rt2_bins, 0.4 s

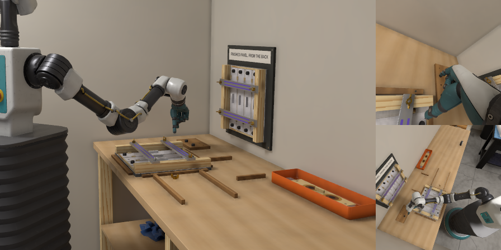R 626 -347 101, 0 0 -100, 94 35 0, 71, tips 15 -12 123, 15 105 124, 6 43 75, -10 40 66, -21 39 60. Base. Camera -1301 -1323 509, 89 42 -18, 43 -90 1

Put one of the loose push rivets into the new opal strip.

0 128 128 128 128 128 128 65 128 128 128 128 128 128 128 128 128 128 128 128 128 128 128 177 114 118
